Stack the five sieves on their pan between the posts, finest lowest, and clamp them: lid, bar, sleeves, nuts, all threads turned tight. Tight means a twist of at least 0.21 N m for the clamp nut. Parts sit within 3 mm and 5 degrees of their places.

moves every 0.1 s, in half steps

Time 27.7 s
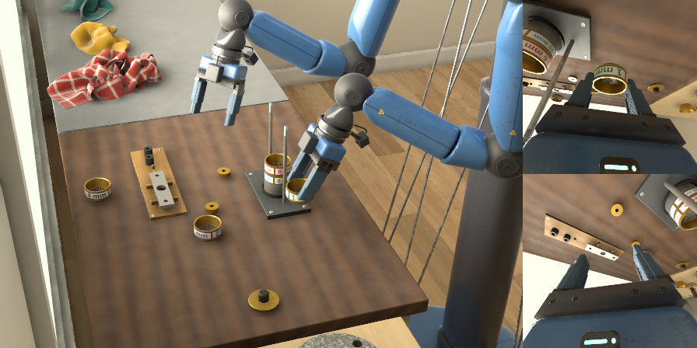C533 R472720639476592470585506448080e557702677 L522732590456589485529499404056e621706580

R419482464484502500500 L532478605502500502500
R434486472486502500500 L518480607
R455492482490502499500 L500482609
R472494489 L485482607
R487496496 L470488584500502500500
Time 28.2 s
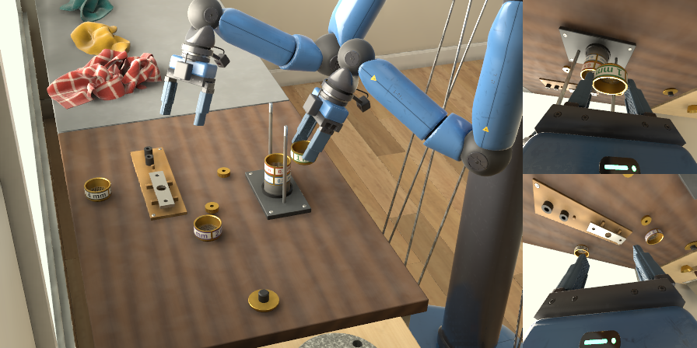C533 R458717633476590462585500447080e543697674 L524727618455588486529500404056e612706583

L457496556
L446504521
L445508495
L456508487
R500500498498500500500 L471504492
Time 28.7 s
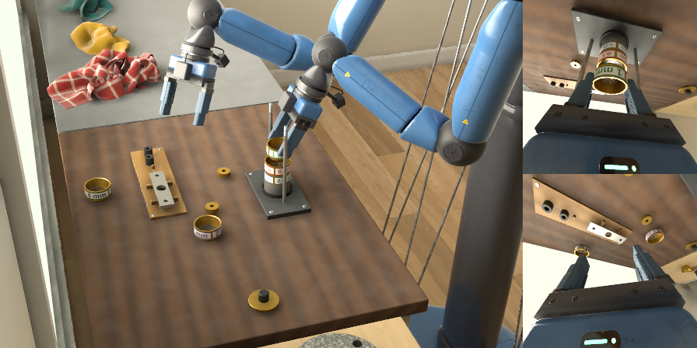C533 R458717633476589462585500447080e543697674 L511728621455588486529500404056e601705589

L487502496
hold
hold
hold
hold
hold
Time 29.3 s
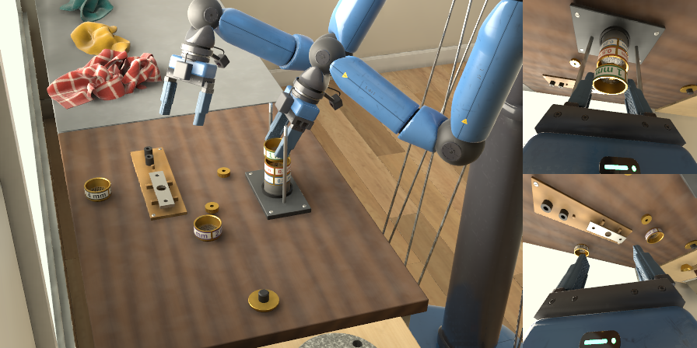C533 R458717633476589462585500447080e543697674 L510728620455588486529500404056e600704590

L502506500
L502510500
L502514500
L502516500
L502514500
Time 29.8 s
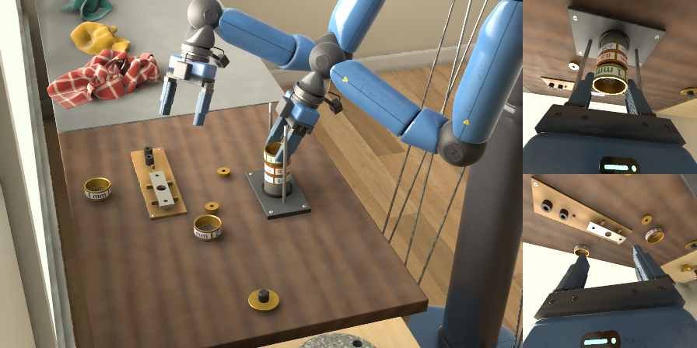C533 R458717633476589462585500447080e543697674 L510732620455588486529500404056e601705589

L500508500
L500504500
hold
L500504500500500500500
hold
L500504500500500500510
L500502500500500500507
